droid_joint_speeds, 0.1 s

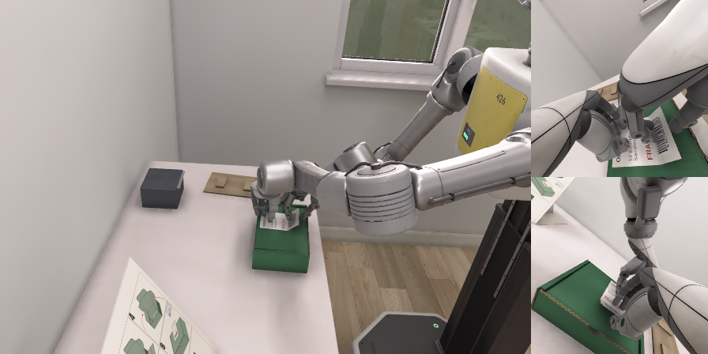R joints 22 12 -54 116 -17 -95 57, 540 -25 891, 18 -3 -98, 98 -1 18, 18, tips 16 36 133, 26 70 135, 7 70 135, -11 44 68. L joints 76 37 -94 97 81 -28 5, 618 -35 880, -7 -5 -100, -30 95 -3, 13, tips 16 -36 133, 25 -68 136, 6 -64 134, -11 -70 132. Torso joints 773. Base. Camera 658 918 1598, -2 -85 -53, -100 -1 6

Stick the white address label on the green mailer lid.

[-0.03, -0.01, -0.07, 0.18, -0.15, -0.12, -0.03, 0.72, 0.002, 0.015, 0.003, 0.000, 0.000, 0.000, 0.000, 0.000, 0.000, 0.000, 0.000, 0.000, 0.00, -0.02, 0.01, -0.04, 0.05, 0.00, -0.05, 0.69, 0.000, 0.000, 0.000, 0.000, 0.000, 0.000, 0.000, 0.000, 0.000, 0.000, 0.015, -0.001, 0.000, 0.000, 0.000, 0.00]
